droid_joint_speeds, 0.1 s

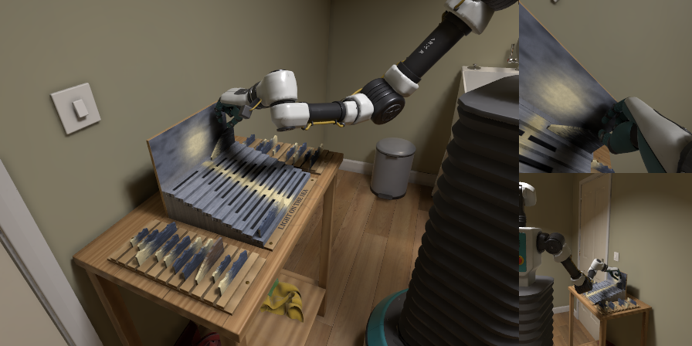R joints 19 27 81 -35 -78 61, 481 -573 1018, 1 -48 -87, 37 -81 45, 0, tips 16 45 122, 19 73 126, 6 43 74, -10 40 66, -22 39 60. Torso joints 437. Base. Camera 856 182 1354, -45 -73 -52, -83 55 -6

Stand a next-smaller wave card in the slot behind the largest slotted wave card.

[-0.28, 0.00, 0.34, 0.05, -0.27, 0.03, 0.93, 0.000, 0.000, 0.000, -0.001, -0.027, -0.004, 0.000, 0.000, 0.000, 0.000, 0.000, 0.000, 0.000, 0.000, 0.000, 0.000, 0.000, 0.000, 0.00]
